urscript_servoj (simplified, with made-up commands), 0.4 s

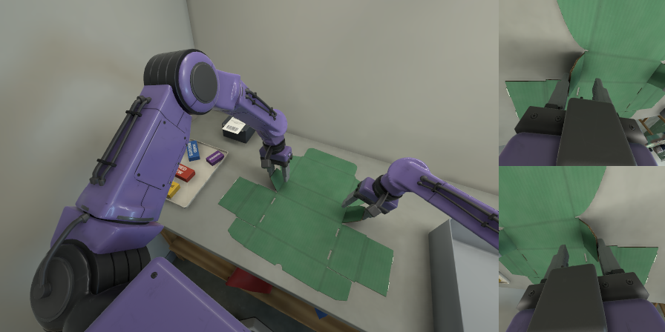R joints 93 16 68 67 -47 -73 61, 588 -34 64, -1 24 -97, 5 -97 -24, 56. L joints 122 14 10 82 10 -49 12, 573 228 63, 1 -24 -97, 5 -97 24, 45. Torso joints 748. Base. Head 34 49. Camera 115 44 662, 55 37 -75, 56 -83 0
right: servoj([1.6220, 0.2870, 1.1809, 1.1676, -0.8222, -1.2740, 1.0655])
right: rq_move(104)
left: servoj([2.1373, 0.2451, 0.1679, 1.4269, 0.1753, -0.8544, 0.2011])
left: rq_move(132)
set_torso([0.748])
set_base([0.000, 0.000, 0.0000])
set_head([0.5971, 0.8490])

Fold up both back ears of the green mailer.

right: servoj([1.5703, 0.2135, 1.2363, 1.1069, -0.8376, -1.2406, 1.0639])
right: rq_move(174)
left: servoj([2.1056, 0.2272, 0.2373, 1.4168, 0.1907, -0.8252, 0.2164])
left: rq_move(173)
set_torso([0.750])
set_base([0.000, 0.000, -0.0005])
set_head([0.5953, 0.8489])
